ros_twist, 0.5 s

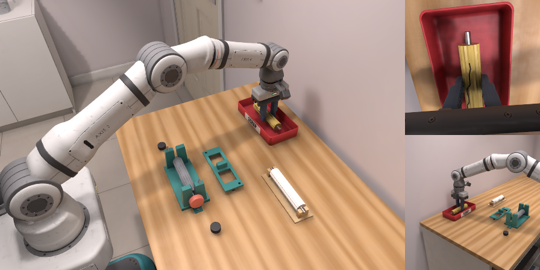R 772 118 36, 0 0 -100, -100 1 0, 27. Base. Camera 258 -594 750, 26 69 -68, 91 -41 -7

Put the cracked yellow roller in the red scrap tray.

twist: {linear: {x: 0.000, y: -0.001, z: -0.019}, angular: {x: 0.00, y: 0.00, z: 0.00}}
gripper: {position: 0.037}
cmd_vel: {linear: {x: 0.000, y: 0.000}, angular: {z: 0.000}}
